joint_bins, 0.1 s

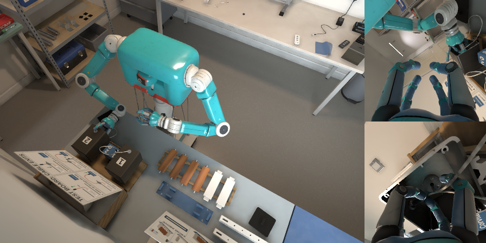R joints 42 36 -92 106 -50 -91 14, 468 -162 128, 100 -2 1, 2 99 -13, 1, tips 0 -7 111, 46 0 124, 0 7 110, -81 0 119. L joints 5 37 -26 137 88 -42 -32, 289 51 285, 15 -99 -7, -18 4 -98, 29, tips 0 21 123, 22 0 123, 0 -21 123, -22 0 123. Torso joints 469. Base. Camera 773 596 1337, -46 -26 -85, -51 86 2

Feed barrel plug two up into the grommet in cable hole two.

128 128 128 128 125 127 131 0 128 128 128 127 128 127 128 128 128 128 128 128 128 128 128 128 128 128 128 60 128 128 128 128 128 128 128 128 128 128 128 128 128 128 128 128
